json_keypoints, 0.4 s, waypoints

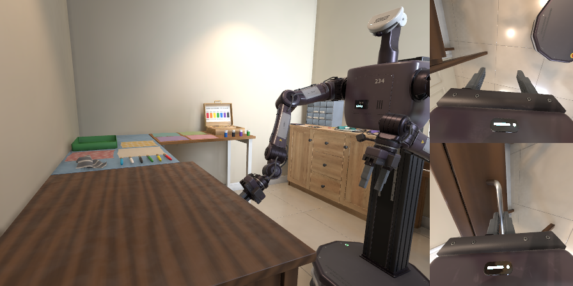R 705 -106 40, 81 1 -59, -59 -1 -81, 10. L 365 197 179, 26 -7 -96, -97 1 -26, 70. Base. Camera 1132 689 451, -38 -91 -17, -92 39 0
{"right": {"points": [608.0, -106.2, 111.1, 713.5, -105.5, 52.1, 695.9, -105.7, 28.1]}, "left": {"points": [334.3, 205.1, 294.9, 321.6, 196.9, 167.6, 408.8, 196.2, 191.0]}, "base": [0.0, 0.0, 0.000]}

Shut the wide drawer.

{"right": {"points": [622.0, -108.6, 109.7, 726.1, -108.2, 49.2, 714.6, -108.1, 32.7]}, "left": {"points": [335.1, 205.2, 294.5, 322.3, 197.1, 167.2, 409.6, 196.3, 190.5]}, "base": [0.0, -0.1, 0.000]}
